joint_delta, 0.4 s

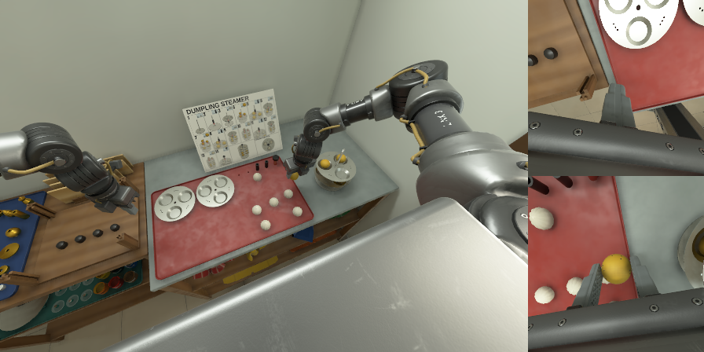R joints 86 43 -121 104 -52 -21 -33, 508 -320 104, 21 0 -98, 0 -100 0, 40. L joints 96 33 -117 100 -66 1 -55, 520 267 188, 0 0 -100, -50 -87 0, 0. Torso joints 860. Base. Head -22 54. Camera 117 -28 746, 54 -22 -81, -37 -93 0

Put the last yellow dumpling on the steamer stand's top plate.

R505511499506498502495494 L500500500501499499502501 B500500500 E500500
